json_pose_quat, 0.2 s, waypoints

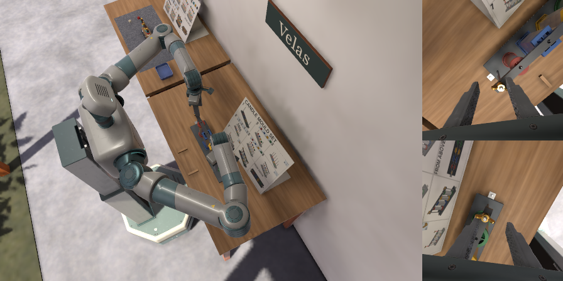R 434 -255 1023, -1 1 -100, -97 -25 1, 54. L 474 88 1026, 0 -1 -100, -60 -80 0, 54. Base. Camera 227 -739 2335, 15 43 -89, 89 -44 -6
{"right": {"position": [0.434, -0.255, 1.023], "rotation": [0.000, 0.790, -0.614, -0.006], "gripper": 0.054}, "left": {"position": [0.474, 0.088, 1.026], "rotation": [0.002, 0.949, -0.314, 0.003], "gripper": 0.054}, "base": [0.000, 0.000, 0.000]}

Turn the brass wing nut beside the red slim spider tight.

{"right": {"position": [0.436, -0.267, 1.023], "rotation": [-0.001, 0.797, -0.604, -0.003]}, "left": {"position": [0.464, 0.094, 1.026], "rotation": [0.000, 0.945, -0.328, 0.001]}}
